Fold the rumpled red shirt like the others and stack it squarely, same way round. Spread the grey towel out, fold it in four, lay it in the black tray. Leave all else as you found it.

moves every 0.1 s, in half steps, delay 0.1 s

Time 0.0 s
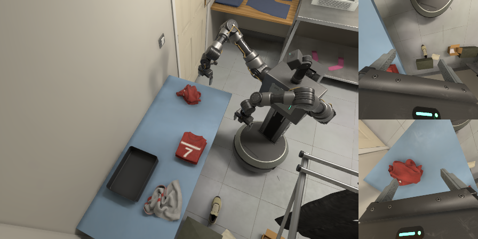C559 R526832541500600500564500423110e567751587 L583837441500600500564500423110e644741424

hold
R500496500 L500496500
R500488500e500488500 L500488500e500488500
R500476500e500476500 L500476500e500476500
R503464499e500464500 L500464500e500464500
R503454499e503458499 L503456499e502458501
R500446500e503452499 L503448499e504454501
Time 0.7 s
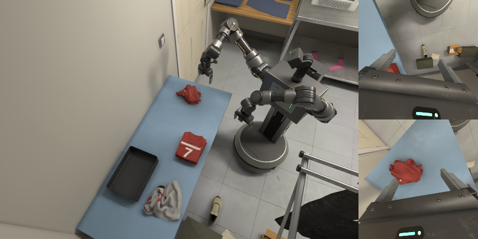C559 R526828541500600500564500423110e567747587 L583832441500600500564500423110e644737424

R500448500e503452499 L500448500e504454501
R500452500e501454498 L500452500e502456501
R500460500e500458500 L500460500e498458499
R500460500e499458502 L500460500e498458499
R500456500e499456502 L500456500e500456500
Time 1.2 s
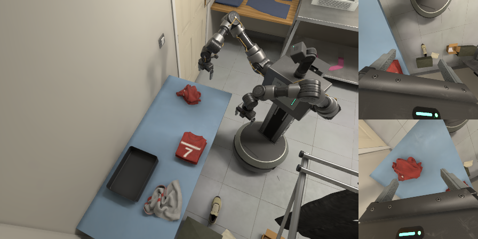C559 R526815541500600500564500423110e568735586 L583820441500600500564500423110e645725424

R500452500e500454500 L500454500e500454500
R503452499e500454500 L502454501e500454500
R503454499e500454500 L503454499e500454500
R500456500e500456500 L501454498e500454500
R500456500e500456500 L500456500e500456500
